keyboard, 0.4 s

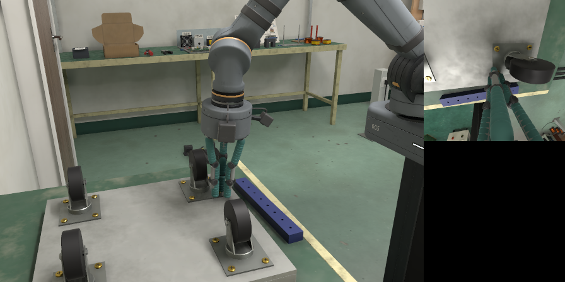R 12 389 719, -7 100 5, -86 -9 50, 14. Base. Camera 1215, -1 36 93, 100 2 0

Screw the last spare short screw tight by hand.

> a6 s3 e49 x14
